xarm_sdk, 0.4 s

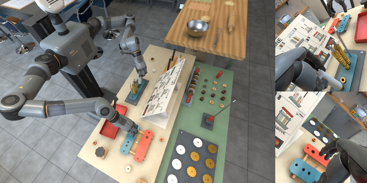R 624 -280 132, 0 -1 -100, 100 0 0, 70, tips 17 3 124, 28 90 125, 6 90 124, -16 90 121. L 517 90 163, 0 0 -100, -80 59 0, 17, tips 17 -31 123, 25 -64 125, 6 -64 124, -14 -58 121. Base. Camera 799 -430 857, -27 46 -85, 89 44 -5
right.set_servo_cartesian([623.8, -280.1, 132.4, -179.7, 0.4, 89.8])
right.set_gripper_position(620)
right.move_thumb(16.7, 3.4, 123.5)
right.move_index(27.5, 90.0, 124.6)
right.move_middle(5.6, 90.0, 124.3)
right.move_ring(-16.5, 90.5, 120.9)
left.set_servo_cartesian([517.2, 90.5, 162.9, -179.9, 0.2, -126.5])
left.set_gripper_position(149)
left.move_thumb(17.2, -30.6, 123.0)
left.move_index(25.0, -63.9, 124.6)
left.move_middle(5.6, -63.9, 123.8)
left.move_ring(-13.6, -58.5, 121.0)
base.move(0.0, 0.0, 0.0)

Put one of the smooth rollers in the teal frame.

right.set_servo_cartesian([623.5, -280.3, 132.6, -179.8, 0.4, 89.8])
right.set_gripper_position(619)
right.move_thumb(16.6, 3.5, 123.5)
right.move_index(27.7, 89.8, 124.6)
right.move_middle(5.6, 90.3, 124.3)
right.move_ring(-16.9, 90.5, 120.9)
left.set_servo_cartesian([515.8, 90.8, 160.3, -179.4, 0.2, -126.5])
left.set_gripper_position(18)
left.move_thumb(20.1, -46.7, 117.9)
left.move_index(24.1, -52.5, 120.8)
left.move_middle(5.6, -59.5, 122.1)
left.move_ring(-13.7, -58.4, 121.1)
